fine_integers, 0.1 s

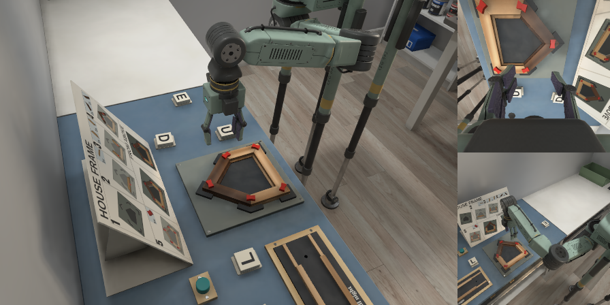R 619 337 155, 0 0 -100, 100 -3 0, 66. Base. Camera 895 918 755, -32 -62 -72, -91 42 4
61885,33701,15501,-22554,-21829,11,6645,0,0,0

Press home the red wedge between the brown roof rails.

done
